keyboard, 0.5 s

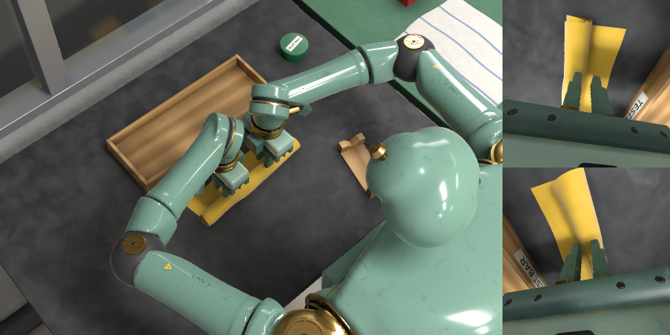R 70 1324 790, 0 100 -1, 67 0 -74, 16. L -19 1323 716, 1 100 2, -67 -1 74, 16. Base. Camera 1363, 3 87 50, 100 -3 0

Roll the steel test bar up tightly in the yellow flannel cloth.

R> r7 x1 L> d25 r7 s26 q3
